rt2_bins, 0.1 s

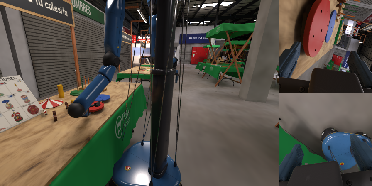R 42 -563 896, 0 0 -100, -98 18 0, 94. L 250 338 848, 68 -67 -28, 20 -19 96, 94. Base. Camera -483 771 1168, 56 -78 -28, -81 -59 1

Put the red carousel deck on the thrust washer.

0 128 128 128 128 128 128 0 132 125 122 128 128 128 0 128 128 128
